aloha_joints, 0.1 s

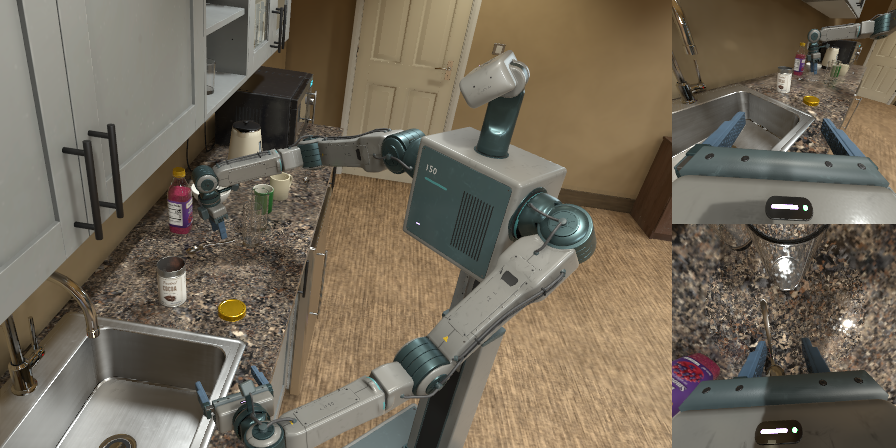R joints -5 68 75 67 -93 -14, 370 -723 77, -24 1 -97, 0 100 1, 50. L joints 46 -9 41 -106 93 -94, 696 -69 160, -17 -97 -18, -98 18 0, 110. Torso joints 918. Camera 1091 632 1028, -58 -64 -50, -78 62 11
[0.796, -0.151, 0.713, -1.857, 1.622, -1.641, 1.00, -0.079, 1.183, 1.311, 1.167, -1.629, -0.237, 0.45, 0.918]

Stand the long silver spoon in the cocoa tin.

[0.796, -0.151, 0.713, -1.856, 1.623, -1.642, 1.00, -0.029, 1.147, 1.210, 1.053, -1.762, -0.328, 0.45, 0.918]
